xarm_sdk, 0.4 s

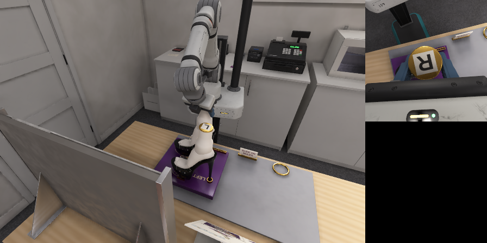R 519 47 280, -53 20 -83, 33 95 2, 48. Base. Camera 1154 132 702, -77 -22 -59, -26 96 -2
arm.set_servo_cartesian([519.3, 47.2, 280.4, 178.8, -34.3, 161.6])
arm.set_gripper_position(371)
base.move(0.0, 0.0, 0.0)

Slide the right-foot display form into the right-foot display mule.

arm.set_servo_cartesian([519.3, 49.4, 272.7, 182.7, -33.8, 159.5])
arm.set_gripper_position(294)
